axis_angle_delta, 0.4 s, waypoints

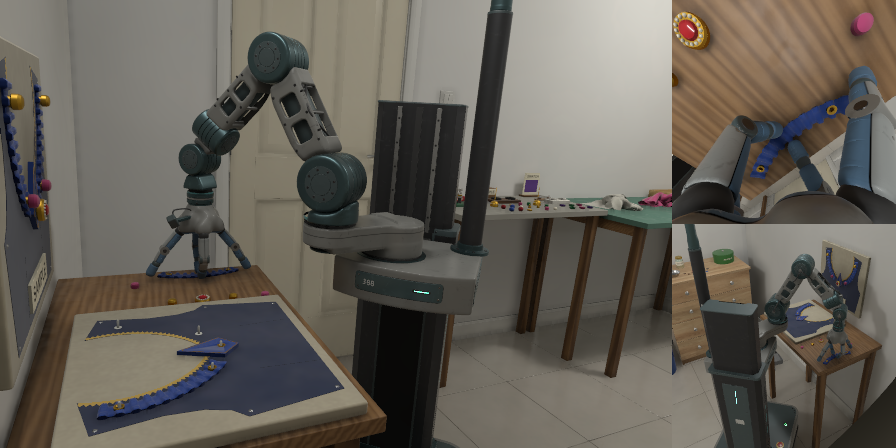R 171 -427 20, 0 1 -100, -72 -69 0, 18, tips 0 -16 157, 109 0 150, 0 21 157, -109 0 150. Base. Camera 1093 221 400, -92 -32 -22, -34 94 6

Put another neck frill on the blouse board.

position: 0.3 0.2 3.1; rotation: 0.00 0.01 1.00 1.8; gripper: 0.3; thumb: 0.0 0.5 -0.2; index: -0.3 0.0 0.2; middle: 0.0 -0.7 -0.3; ring: 0.3 0.0 0.2
